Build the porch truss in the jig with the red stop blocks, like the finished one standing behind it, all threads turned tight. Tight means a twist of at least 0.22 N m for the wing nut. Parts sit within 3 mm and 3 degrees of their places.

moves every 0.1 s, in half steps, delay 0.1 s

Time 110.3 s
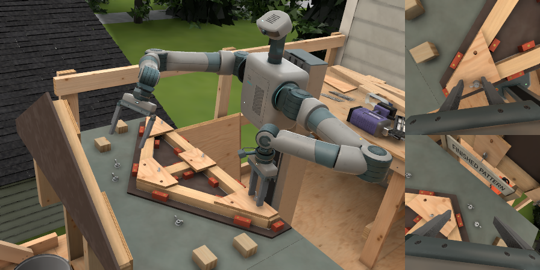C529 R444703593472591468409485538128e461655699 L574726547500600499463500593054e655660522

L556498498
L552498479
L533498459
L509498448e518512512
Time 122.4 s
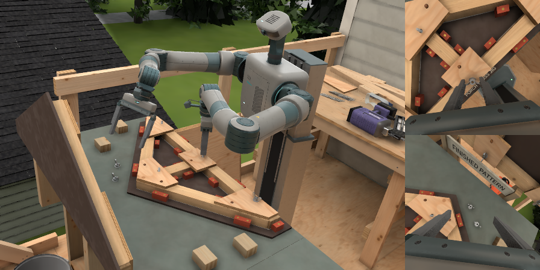C529 R444703593472591468409485538128e461655699 L522721616500600500501500600043e549653536

L504508499
L502510502
L502512502
L502514502
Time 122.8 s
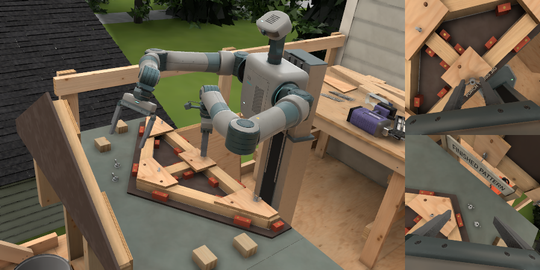C529 R444703593472591468409485538128e461655699 L523723615500600500501500600043e550654536

L502514502
L500512502500502500500
L500506502500516500500
L502502502500534500500
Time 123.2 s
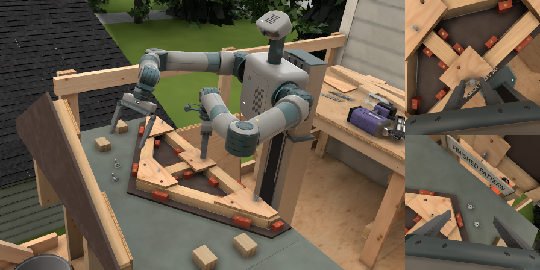C529 R444703593472591468409485538128e461655699 L523725615500600500503500600043e550656536

L502502502500568500500e502502498
L502502500500598500500
L502502500500622500500
L500502500500628500500e503506495
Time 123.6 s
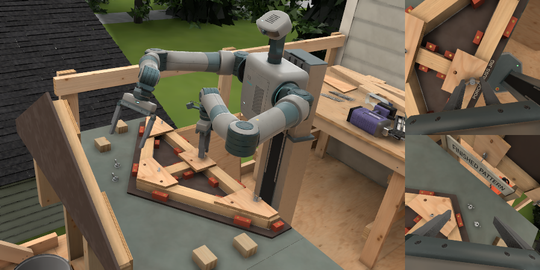C529 R444703593472591468409485538128e461654699 L523725615500600500551500586043e550656535

L500502500500622500500
L500502500500606500500
L500502500500570500500
L500502500500536500500
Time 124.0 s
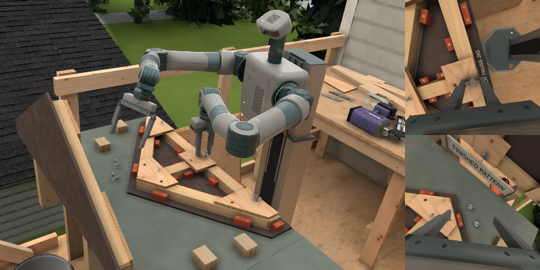C529 R444703593472591468409485538128e461654699 L523725615500600500592500538043e550657535

hold
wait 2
L500498502
hold
hold
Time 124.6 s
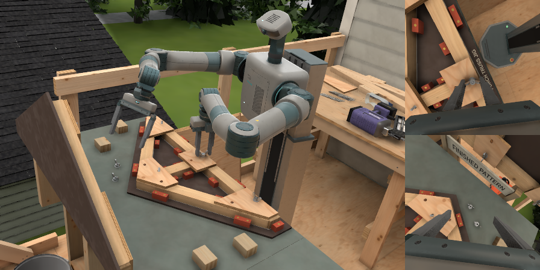C529 R444703593472591468409485538128e461654699 L523725615500600500594500533043e550657535

hold
hold
L502498502
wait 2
L502498502500500500511
L500500502
hold
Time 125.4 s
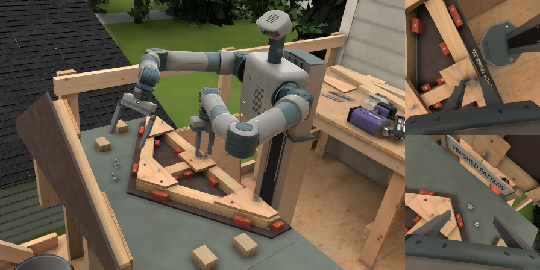C529 R444703593472591468409485538128e461654699 L523725615500600500594500533045e550657535

L500502502
hold
L502498502
L502494502
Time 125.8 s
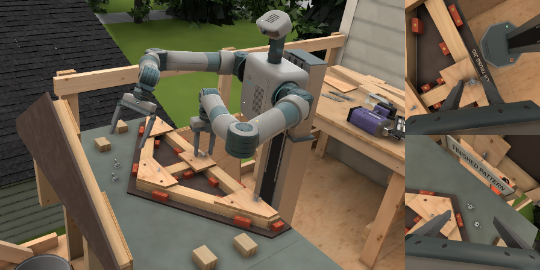C529 R444703593472591468409485538128e461654699 L523726615500600500594500533054e550657535

L504492485
L509492462
L497494446
L472496445
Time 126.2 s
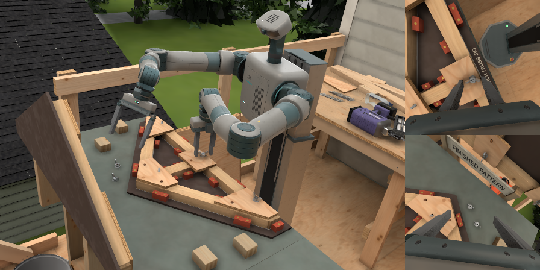C529 R444703593472591468409485538128e461654699 L523725611500600500594500533054e555657532

L448498463500498500500
L438498488498492500500
L443498512498488500500
L456498530498486502500
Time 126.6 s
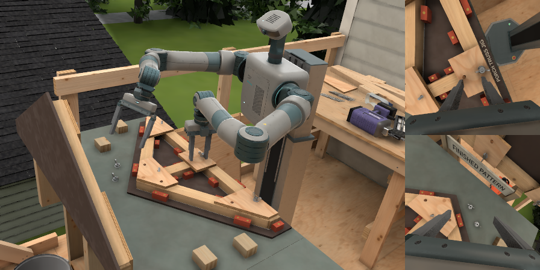C529 R444703593472591468409485538128e461654699 L515725605500600500593499536054e554657532

L471498540500486502500
L482498545500486502500e460498530
L495498551500486502500e460494532
L511498553500484500500
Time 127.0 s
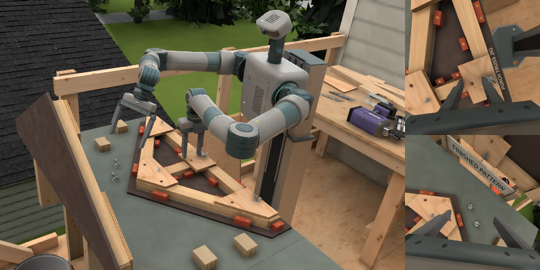C529 R444703593472591468409485538128e461654699 L510725611500600500590500543054e549657536

L532500542500484500500
L550498523500486500500
L557498500500486500500
L556500480500486500500
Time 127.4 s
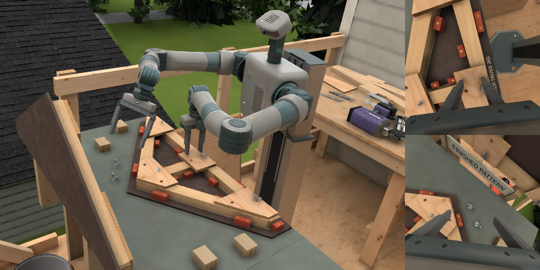C529 R444703593472591468409486538128e461654699 L515725618500600500586500551053e546656539

L545500463500486500500
L536500455500486500500
L521500447500486498500
L504498443500486498500
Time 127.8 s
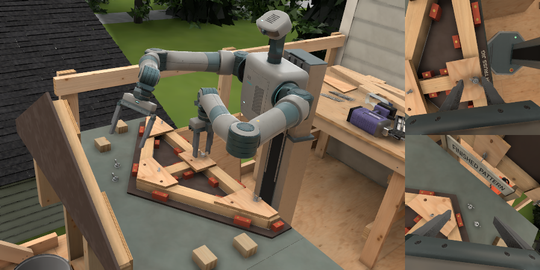C529 R444703593472591468409485538128e461654699 L521725613499600500582501558054e552657534

L483498450500486500500
L463498467500486500500
L452500489500486500500e489494508
L449498509498486500500e467494521
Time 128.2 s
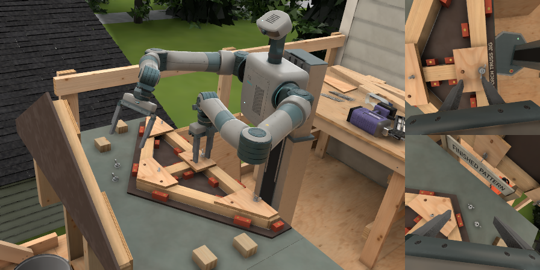C529 R444703593472591468409485538128e461654699 L519725604500600501576500565054e559657529

L455498526498486500500e457498526
L467498539498484502500e454504531
L480498547500484502500e456498532
L496500555500486502500e456500534
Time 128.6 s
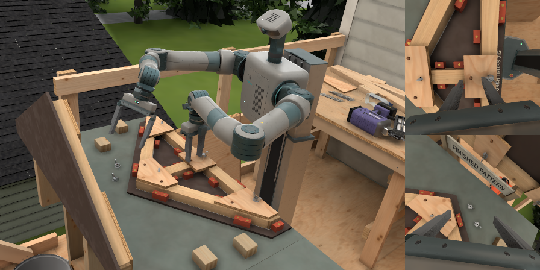C529 R444703593472591468409485538128e461654699 L511725607500600500569500572054e551657534

L517498550500486500500
L540498539500486500500
L553496519500486500500
L559498500500486500500
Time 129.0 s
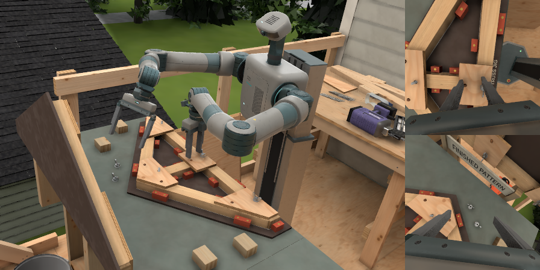C529 R444703593472591468409486538128e461655699 L514725615500600500563500578053e548656537

L554498482500486500500
L550500469502486500500
L538500456502486500500
L525500446500484500500
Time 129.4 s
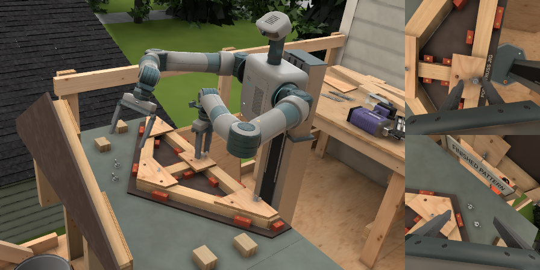C529 R444703593472591468409485538128e461655699 L523725612499600500556500583054e555657532

L499498448
L474498457498494498500
L454498474e498498500
L445500496e477496511
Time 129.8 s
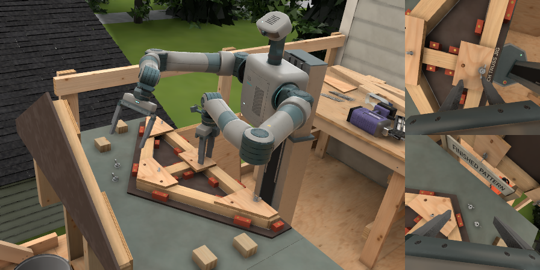C529 R444703593472591468409485538128e461655699 L523725603500600500551500586054e561657528

L448500515
L454500531
L464498529
hold
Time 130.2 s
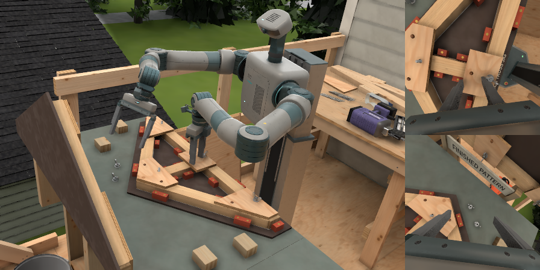C529 R444703593472591468409485538128e461654699 L514726605500600500551500586054e554657532

hold
L501498504
L503498504
hold
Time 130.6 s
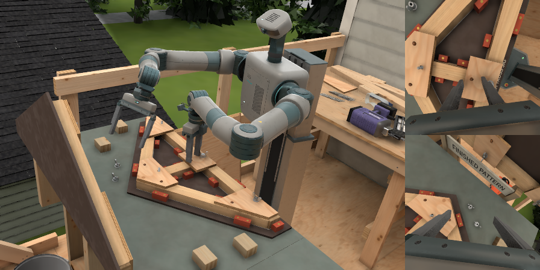C529 R444703593472591468409485538128e461654699 L512726606500600500551500586054e553657533

L502498518
L501498538
L513498551
L531498548
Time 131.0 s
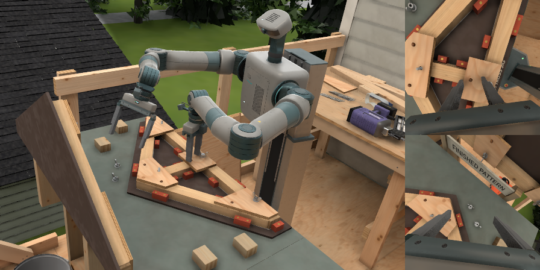C529 R444703593472591468409485538128e461654699 L512726610500600500551500586053e549657536

L547498530
L556498510502498500500
L557498490
L551500475e544496470
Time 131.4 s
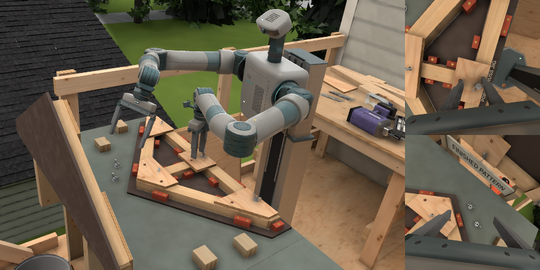C529 R444703593472591468409485538128e461654699 L519725614499600500550500586054e551657535

L539500460e552498467
L523498448
L499498448
L472498455
